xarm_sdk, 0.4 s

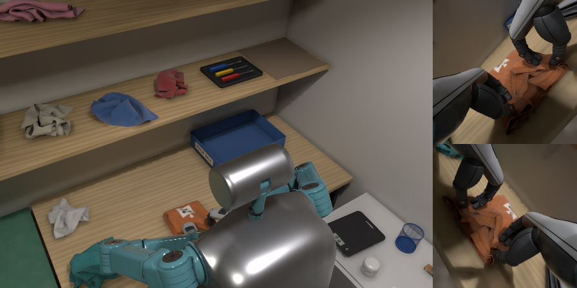R 363 -87 23, 14 5 -99, 93 33 14, 21, tips 15 28 124, 21 64 125, 4 63 125. L 360 33 22, 14 -3 -99, -98 15 -15, 10, tips 15 -33 124, 21 -58 125, 4 -60 126. Base. Camera -441 483 1311, 63 -43 -65, -54 -84 4
right.set_servo_cartesian([363.3, -86.8, 22.6, 171.8, 0.2, 109.7])
right.set_gripper_position(184)
right.move_thumb(15.2, 28.1, 124.1)
right.move_index(20.7, 64.2, 125.2)
right.move_middle(4.3, 63.5, 125.3)
left.set_servo_cartesian([359.7, 33.4, 21.5, -171.5, -0.2, -99.0])
left.set_gripper_position(92)
left.move_thumb(15.3, -33.3, 124.3)
left.move_index(20.7, -57.7, 125.2)
left.move_middle(3.7, -59.6, 125.6)
base.move(0.0, 0.0, 0.0)

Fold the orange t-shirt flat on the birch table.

right.set_servo_cartesian([357.9, -88.4, 22.1, 171.8, 0.2, 109.6])
right.set_gripper_position(74)
right.move_thumb(15.3, 33.8, 124.1)
right.move_index(20.7, 56.8, 125.4)
right.move_middle(4.3, 55.7, 125.4)
left.set_servo_cartesian([354.7, 33.6, 21.1, -171.6, -0.2, -98.9])
left.set_gripper_position(0)
left.move_thumb(15.4, -40.6, 124.4)
left.move_index(20.7, -50.2, 125.4)
left.move_middle(3.7, -51.0, 124.8)
base.move(0.0, 0.1, 0.0)
